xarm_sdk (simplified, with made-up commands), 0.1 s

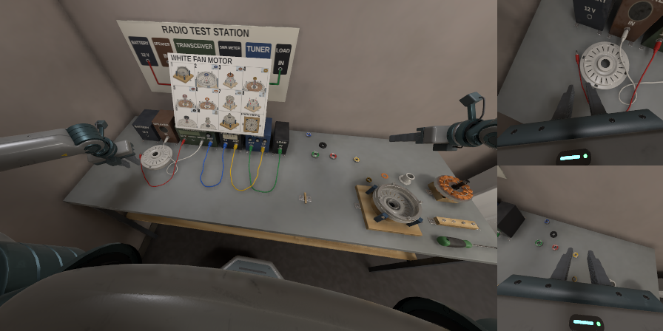R 645 -470 230, 65 12 -75, 18 -98 0, 37. L 480 584 78, 32 20 -93, 52 -86 0, 30. Base. Camera 126 11 662, 58 9 -81, 15 -99 0
right.set_servo_cartesian([644.6, -469.5, 229.8, -179.7, -41.6, 10.2])
right.set_gripper_position(247)
left.set_servo_cartesian([479.8, 584.5, 77.5, -179.9, -22.2, 31.1])
left.set_gripper_position(197)
base.move(0.0, 0.0, 0.0)

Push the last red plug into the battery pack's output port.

right.set_servo_cartesian([644.4, -469.6, 230.0, -179.7, -41.7, 10.2])
left.set_servo_cartesian([462.8, 558.7, 68.9, -179.7, -17.7, 42.6])
base.move(-0.1, 0.0, 0.0)
